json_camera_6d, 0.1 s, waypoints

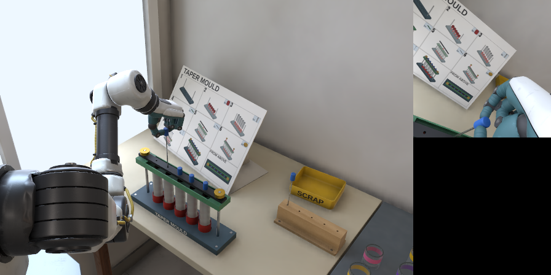R -108 -8 1188, 2 80 60, 76 -40 51, 2, tips 18 34 106, 19 58 108, 6 45 64, -10 42 57, -22 41 52. Base. Camera 1729, 1 -83 -56
{"arm": {"position": [-0.108, -0.008, 1.188], "rotation": [-0.648, -0.448, 0.616, 0.762, -0.398, 0.511], "gripper": 0.002, "thumb": [0.018, 0.034, 0.106], "index": [0.019, 0.058, 0.108], "middle": [0.006, 0.045, 0.064], "ring": [-0.010, 0.042, 0.057], "little": [-0.022, 0.041, 0.052]}, "base": [0.000, 0.000, 0.000]}

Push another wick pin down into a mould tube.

{"arm": {"position": [-0.109, 0.018, 1.207], "rotation": [-0.651, -0.451, 0.611, 0.759, -0.403, 0.512], "gripper": 0.000, "thumb": [0.020, 0.050, 0.098], "index": [0.022, 0.041, 0.097], "middle": [0.006, 0.045, 0.064], "ring": [-0.010, 0.043, 0.056], "little": [-0.021, 0.041, 0.052]}, "base": [0.000, 0.000, 0.000]}
